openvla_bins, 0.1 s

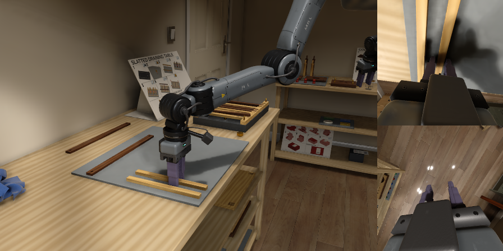R 855 -209 1621, 9 77 63, 96 -23 15, 40. L -34 151 939, 0 95 32, 42 -29 86, 26. Base. Camera 469, 0 -95 -32

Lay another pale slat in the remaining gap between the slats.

128 128 128 128 128 128 109 128 128 128 128 128 128 33 128 128 128
